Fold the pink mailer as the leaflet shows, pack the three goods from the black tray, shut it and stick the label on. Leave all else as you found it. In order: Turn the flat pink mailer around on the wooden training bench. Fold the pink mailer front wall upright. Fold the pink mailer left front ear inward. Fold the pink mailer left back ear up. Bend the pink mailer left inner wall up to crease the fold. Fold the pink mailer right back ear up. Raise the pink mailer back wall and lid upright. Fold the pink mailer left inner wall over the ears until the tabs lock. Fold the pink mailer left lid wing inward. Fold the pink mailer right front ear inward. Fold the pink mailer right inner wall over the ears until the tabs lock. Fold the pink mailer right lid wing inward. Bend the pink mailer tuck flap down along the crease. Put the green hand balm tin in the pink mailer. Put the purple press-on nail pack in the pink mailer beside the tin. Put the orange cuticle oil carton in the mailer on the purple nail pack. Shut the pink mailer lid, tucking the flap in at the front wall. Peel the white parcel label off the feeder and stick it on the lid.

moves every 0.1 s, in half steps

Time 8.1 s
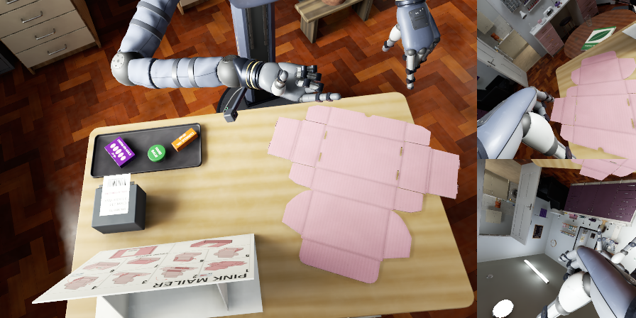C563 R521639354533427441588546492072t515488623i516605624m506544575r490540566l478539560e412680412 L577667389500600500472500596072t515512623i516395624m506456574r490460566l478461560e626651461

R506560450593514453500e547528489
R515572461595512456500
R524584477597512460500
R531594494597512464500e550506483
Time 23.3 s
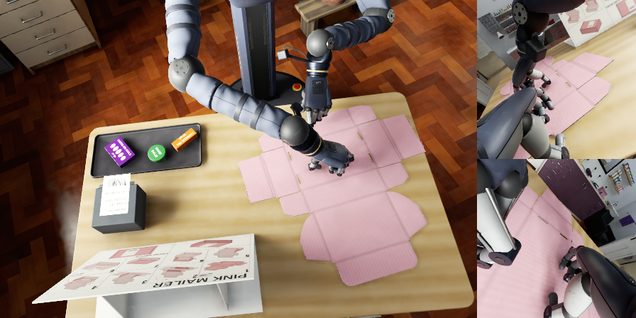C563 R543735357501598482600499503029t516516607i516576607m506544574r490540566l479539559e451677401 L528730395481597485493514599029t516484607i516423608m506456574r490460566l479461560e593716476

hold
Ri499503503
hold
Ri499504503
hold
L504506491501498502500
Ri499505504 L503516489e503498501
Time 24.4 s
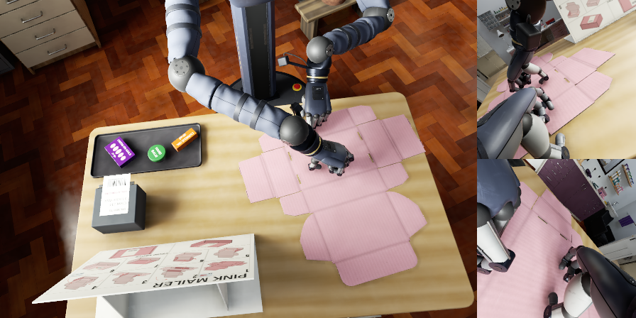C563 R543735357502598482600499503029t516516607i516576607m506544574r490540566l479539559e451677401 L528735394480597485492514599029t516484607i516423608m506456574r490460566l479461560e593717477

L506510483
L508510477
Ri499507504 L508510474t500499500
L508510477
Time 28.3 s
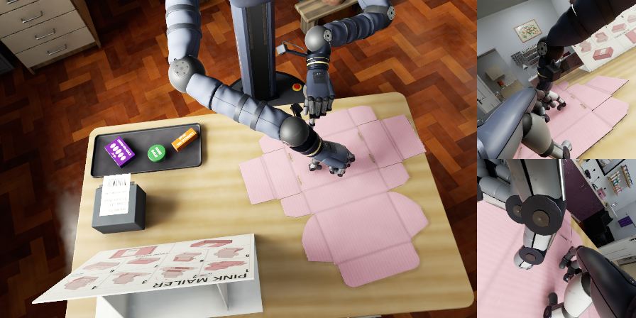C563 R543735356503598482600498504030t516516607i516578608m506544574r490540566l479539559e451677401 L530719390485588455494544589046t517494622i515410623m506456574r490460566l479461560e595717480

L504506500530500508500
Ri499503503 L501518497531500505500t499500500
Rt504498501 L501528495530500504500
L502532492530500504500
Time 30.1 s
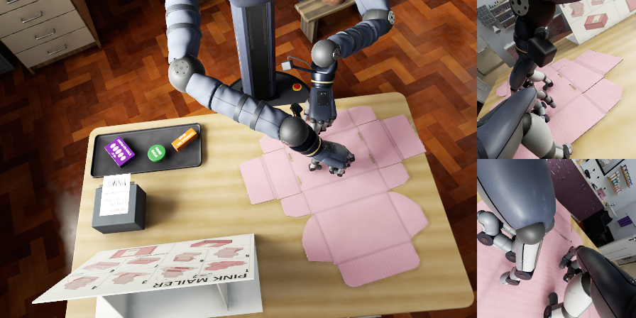C563 R543735356503598482600498503030t516516607i516579608m506544574r490540566l479539559e451677401 L530731387480597489492510599047t514496623i515411624m506456574r490460566l479461560e591714471

L506508490
L506508487497500499500t497498500
Ri500500502 L507504492486500499500
L504500500473500497500
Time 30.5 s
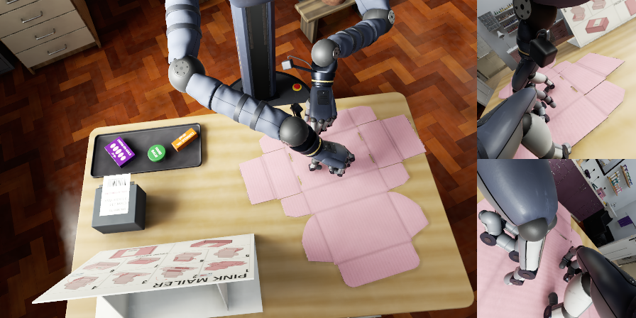C563 R543735356503598482600498503030t516516607i516578608m506544574r490540566l479539559e451677401 L530730387481596482492517598046t513495623i515411624m506456574r490460566l479461560e592714472

L504500502468500498500e515516542
L502500503467500499500
L503500505467500499500
L503498505466500497500
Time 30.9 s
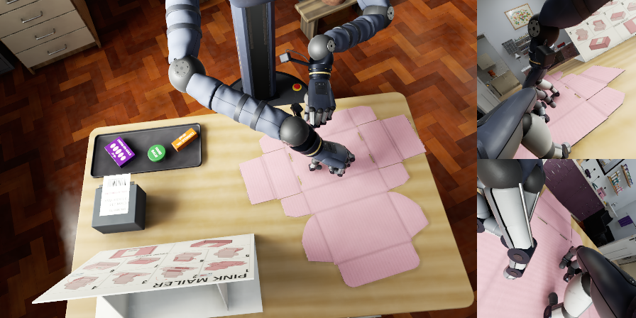C563 R543735356502598482600498503030t516516607i516578607m506544574r490540566l479539559e451677401 L530728389482590460493540591046t513494623i515411624m506456574r490460566l479461560e594718481

Rt502499501 L503496505466500497500t499500500
Ri500499502 L503496505467500499500
L502492503471500498500
L502490503476500498500t499500500e499508533
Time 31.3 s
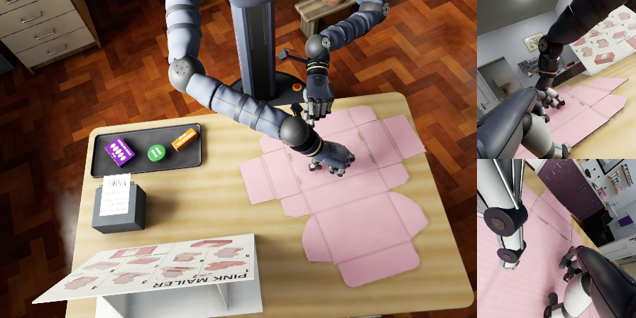C563 R543735356502598482600498503030t516516607i516578607m506544574r490540566l479539559e451677401 L530725390484579441493559580047t513495623i515411624m506456574r490460566l479461560e593722492

L503488501480500498500
L503490498485500497500
L502496496491500501500t502500500
Ri500498502 L501500495t503501500
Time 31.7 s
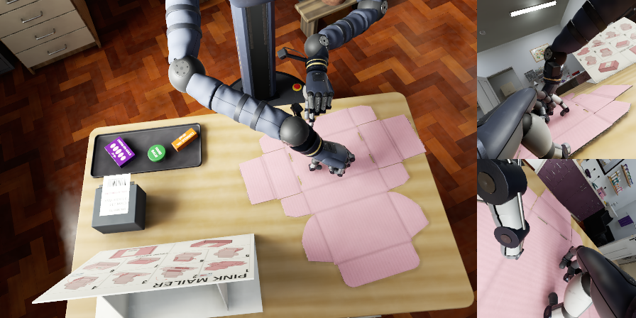C563 R543735356502598482600498503030t516516607i516578607m506544574r490540566l479539559e451677401 L530722391485573433494567574047t513495623i515411624m506456574r490460566l479461560e593723496

hold
hold
L500508493513498499500t500499498i500503495
Rt501499501 L500512493526496497500t501493492i501512483
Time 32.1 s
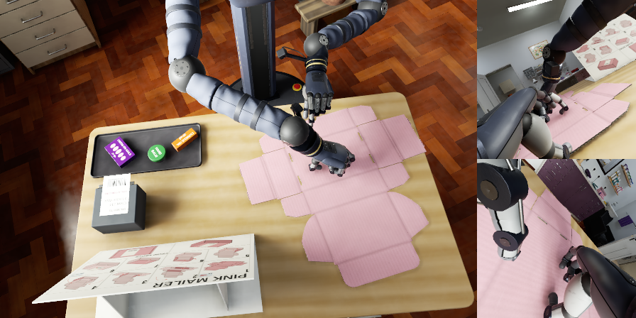C563 R543735356502598482600498503030t516516607i516578607m506544574r490540566l479539559e451677401 L530723391486577437494562578045t515495622i515413622m506456574r490460566l479461560e592723494

L498514492529494495500t501488484i501511484
L498514492529494495500t501489493i500502500l500500499
Ri500497502 L499514494530496496500t500488495i501506500m500500498r500500498l500500498
R495548503502498503500 L499514494530496496500t500499497i500500499m500500501r500500501l500500499
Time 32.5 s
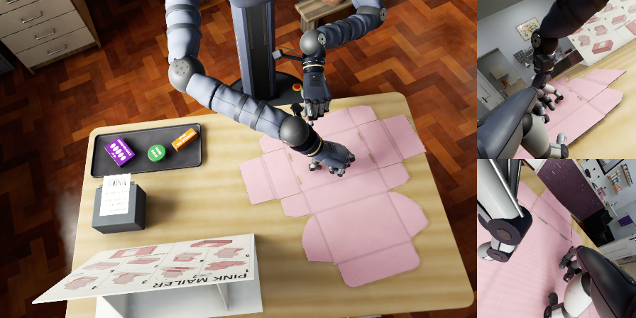C563 R543735356502598482600498503030t515516607i516578607m506544574r490540566l479539559e451677401 L529726392491589455492544589026t516481612i516424614m506456573r490460565l478461559e590721486

L499516494531496498500t499496498i501509493m500500499r500500499l501500499
L501516495532498500500t501490498i502511494m500500497r500500497l501499498e489488460
L501516495531500501500t500503498i500498498m500500501r500500501l500500501e492488463
L502518496531500501500t500505497m500500502e490490467
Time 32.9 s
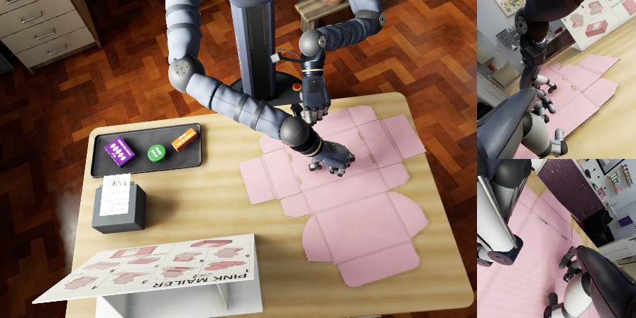C563 R543735356502598482600498503030t516516607i516578608m506544574r490540566l479539559e451677401 L528729393492597476491523597020t516478609i517429607m506457573r490460565l479461558e587720478

L501518497532500502500r500500502l500500502e487492470
L501518495528500505500t500503499
Ri501496502 L502532492517500502500
L506542490
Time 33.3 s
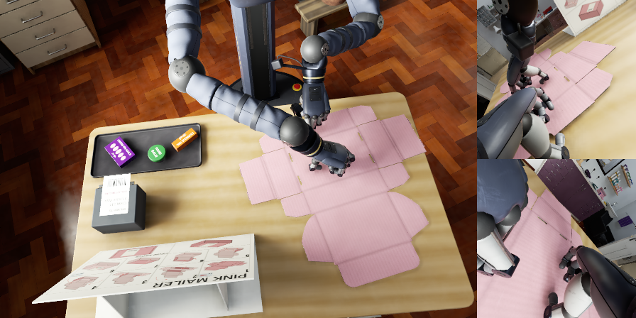C563 R543735356502598482600498503030t516516607i516578608m506544574r490540566l479539559e451677401 L528734393491599492491507599029t516483607i516423608m506456574r490460566l479461560e584718473

L504532491
Rt500500501 L504514491
L504510486
L507510480
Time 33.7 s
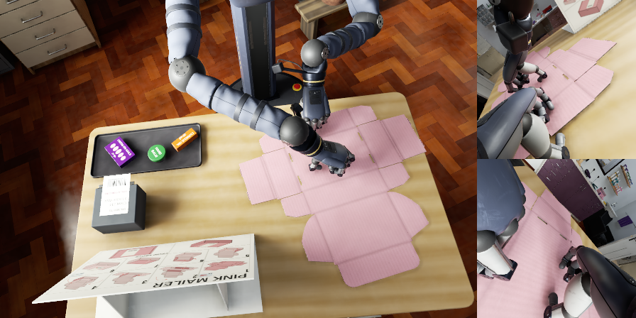C563 R543735356503598482600498503030t515516607i516578608m506544574r490540566l479539559e451677401 L529736392490599492491507599029t516483607i516423608m506456574r490460566l479461560e584719474

L508510474
L509510476
L506510483
hold
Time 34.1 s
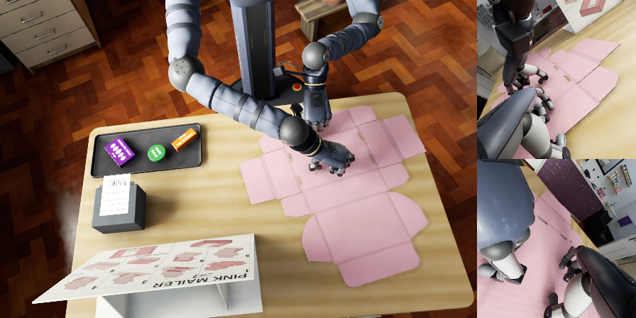C563 R543735356503598482600498503030t515516607i516578608m506544574r490540566l479539559e451678401 L529736390490599492491507599030t517485607i516423608m506456574r490460566l479461560e584718472

hold
L506510483t498498499
L508510477
Ri501496501 L508504477496500500500
L509498479491498501500
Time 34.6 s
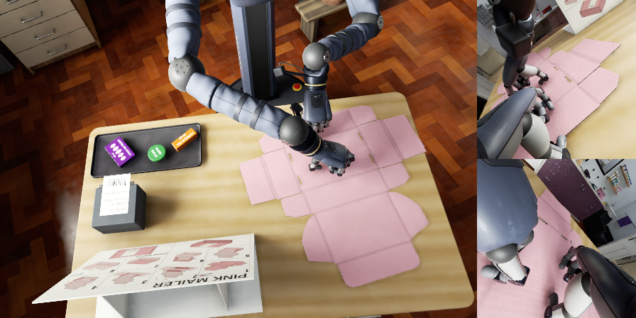C563 R543735357503598481600498503029t515516607i516578608m506544574r490540566l479539559e451678401 L529735389490599492492508599032t517487608i516423608m506456574r490460566l479461560e584718472

L508490482487498501500t498494498
L508484482482500501500t497493497
L508480482476500502500t497492496
L508476482471500503500
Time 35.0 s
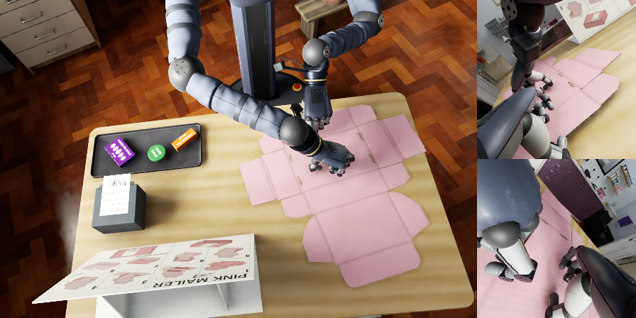C563 R543735356503598482600498503029t514517607i516577607m506544574r490540566l479539559e451678401 L529732388489597479491520598032t517487609i516423608m506456574r490460566l479461560e586719476

L509476483471500503500t497491495
Rt503499502 L511478482471502503500
L511482482468502505500e520504530
Ri501497502 L511486482465502504500t496495496
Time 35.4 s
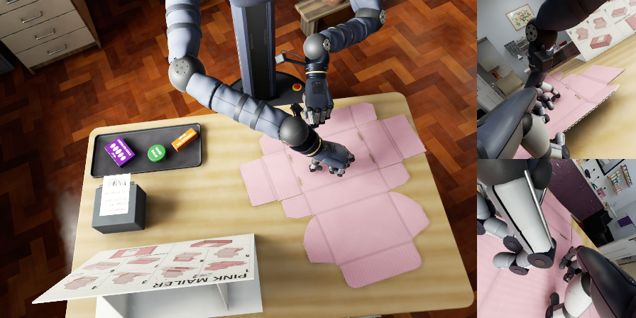C563 R543735356503598481600498503028t513517607i516577607m506544574r490540566l479539559e451678401 L529726387487590459492540591027t517482606i516423608m506456574r490460566l479461560e589721482

Rt504498502 L509490483469502502500
L509494483473502502500t496498498
L508500486483502503500t497500499
Lt497501500
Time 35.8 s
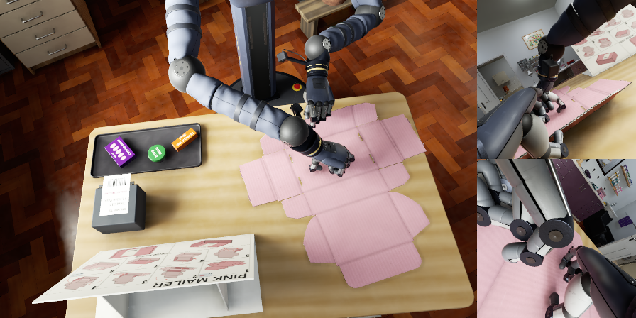C563 R543735356503598482600498503028t513517607i516577607m506544574r490540566l479539559e451678401 L529723386484581443493556582024t515479605i516423608m506456574r490460566l479461560e590722488

Rt505498502 Lt498502500
Lt498503500
Lt498503500
hold
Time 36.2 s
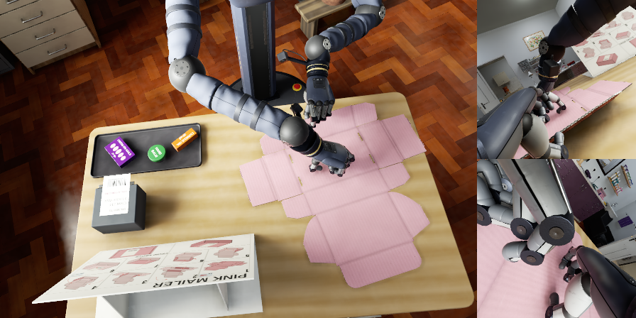C563 R543735356502598482600498504028t513517607i516577607m506544574r490540566l479539559e451677401 L529723386484580443492557582027t515482606i516423608m506456574r490460566l479461560e590722489

Ri500498502 Lt499502500
Ri500498503
Rt505497502 L510506481502500499500
L517506465510498501500t499501499
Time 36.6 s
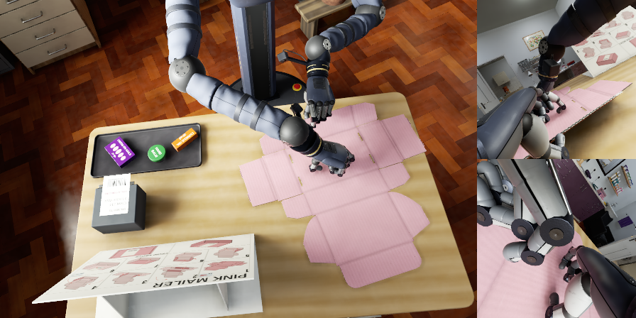C563 R543735356503598481600498504028t513517607i516577607m506544574r490540566l479539559e451678401 L530723386484581443493556582029t516484607i516423608m506456574r490460566l479461560e590722488

L527506454520496502500
Rt506498502i500500502 L539506463527492503500t499500499
L550506475530488504500t499499499
L561500481531484505500
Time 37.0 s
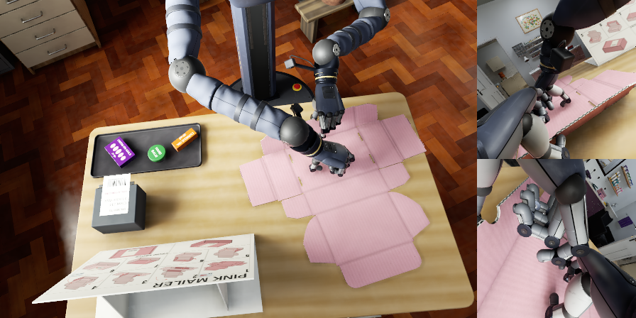C563 R543735356503598482600498504029t514517607i516577607m506544574r490540566l479539559e451677401 L536725381485589458486540591030t516485607i516423608m506456574r490460566l479461560e591719480

L567494480531484505500e521472465
Ri500500503 L567490475528484505500t498498498e520470463
L564488467524484505500e515472461
Ri500501503 L562490459519486505500t498497498
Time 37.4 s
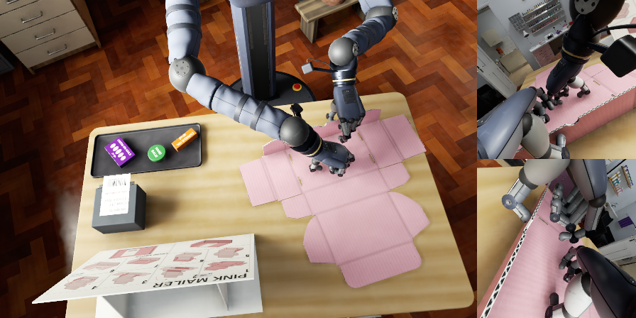C563 R543735356503598482600498504029t514517607i516577607m506544574r490540566l479539559e451677401 L549723378485596475474521594030t516485607i516423608m506456574r490460566l479461560e595713473

Rt506497503 L561498458516486504500
L561510462508486502500
Rt507497503 L554522466503488501500
L540530465502492499500
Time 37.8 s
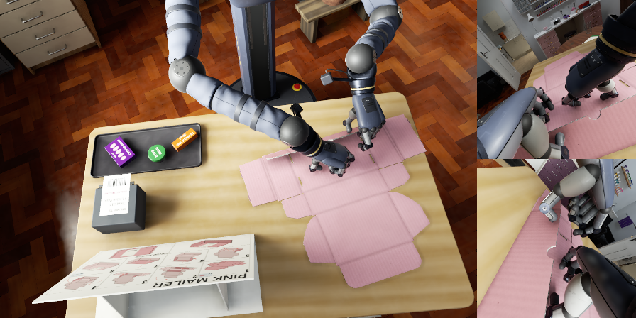C563 R543735356503598482600498504029t514517607i516577607m506544574r490540566l479539559e451677401 L561724371485597480464513592028t516482606i516423608m506456574r490460566l479461560e596710469

L524538465500496500500
Ri500502503 L515546470
L515556475
L513552479
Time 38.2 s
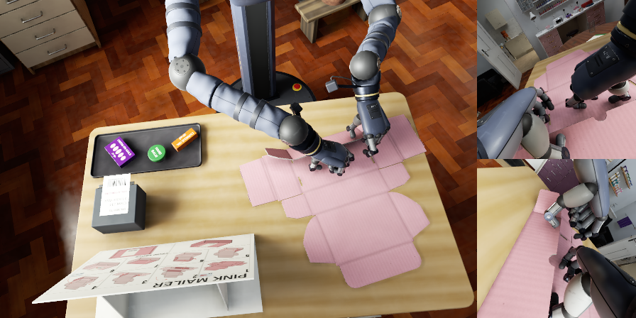C563 R543735357503598481600498504029t514517607i516577608m506544574r490540566l479539559e452678401 L562726369484597479463514592030t517485607i516423608m506456574r490460566l479461560e595710469

L513552479
Lt497498499
hold
Rt505497503
hold
Ri500501502 Lt497497499
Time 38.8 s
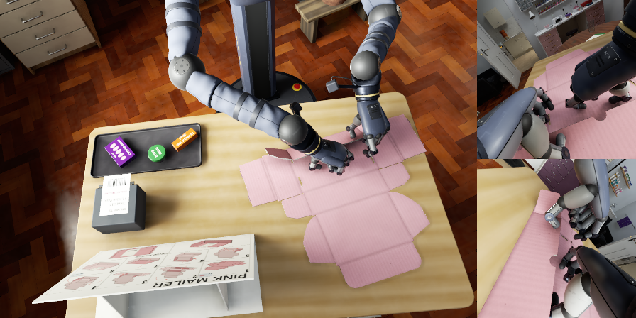C563 R543735357503598481600498503029t514517607i516578608m506544574r490540566l479539559e451678401 L562726369484597480463513592030t516484607i516423608m506456574r490460566l479461560e595710468

Rt505496503
hold
Lt497497499
hold
hold
Lt497496499
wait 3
Ri500501501
Rt504495502
Lt496496499
hold
Rt505495503
Rt506495503
hold
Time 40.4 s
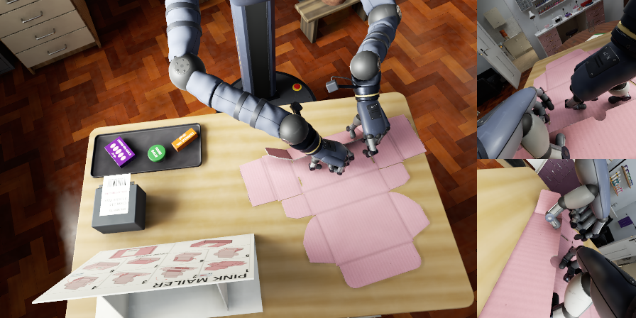C563 R543735357502598481600498504029t513517607i516577607m506544574r490540566l479539559e452678401 L562727369484597480463513592029t516484607i516423608m506456574r490460566l479461560e595710468

hold
hold
hold
Lt496495499
hold
Rt507495503
Ri500501502
hold
hold
hold
Rt507494502
hold
Rt508494502
Lt495495500
hold
hold
Rt508495502i500502502
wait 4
Rt509495502 Lt496494500
hold
Ri500503502 Lt496493499
L514536487
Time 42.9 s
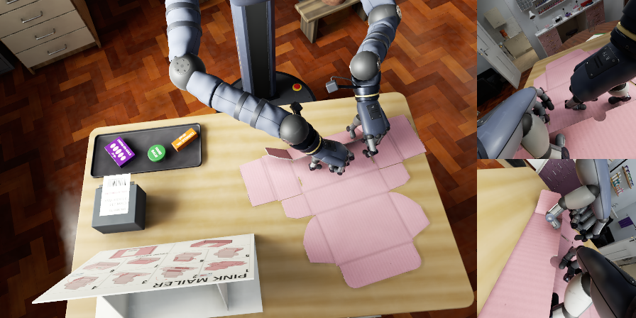C563 R543735357502598481600499504029t514517607i516577607m506544574r490540566l479539559e452678401 L562726369484597480463513592029t516484607i516423608m506456574r490460566l479461560e595710468

L513498506500496496500t497493499
L510456529
Rt508496502 L499424549497498499500e524490509
L490430554t500499500
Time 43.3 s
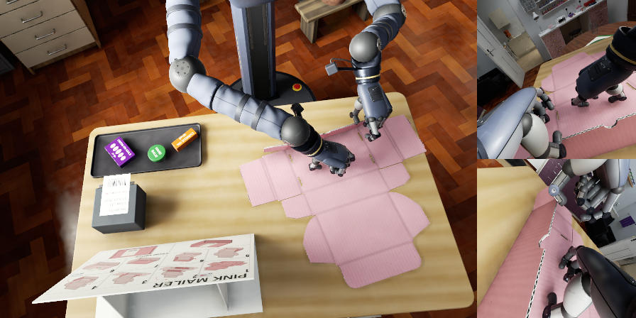C563 R543735356501598482600499504030t517516607i517577607m506544574r490540566l479539559e451677401 L563715377486597479461514591023t513478606i516423608m506456574r490460566l479461560e598709470

R495548503t505496502 L494464529t502504501
R494548501 L497494502t503505501
Lt503505501
Rt504497502
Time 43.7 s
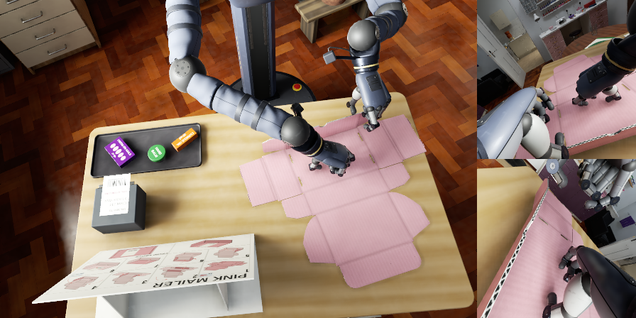C563 R543735356501598482600499504030t517516607i517577607m506544574r490540566l479539559e452677401 L562712380486597479461514591028t516483607i516423608m506456574r490460566l479461560e599709470

Ri499503503
hold
Rt503497502 L508508514502508499500
Ri499504503 L517512550501520497500
L526516573500528496500
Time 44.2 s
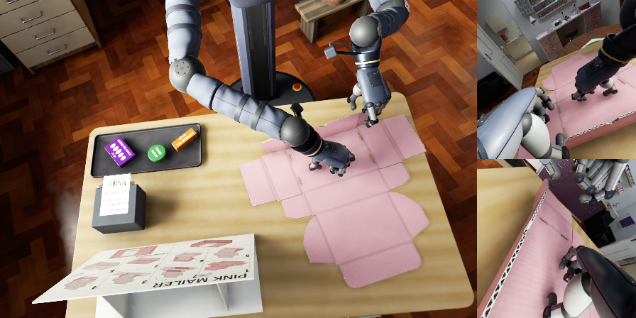C563 R543735356502598482600499504030t517516607i516577607m506544574r490540566l479539559e452677401 L563713386486597481468514594029t516483607i516423608m506456574r490460566l479461560e603709475

R495548503t502498502 L528516581501530495500
L526516580502532496500
L523516579502532496500
L521532564502526496500
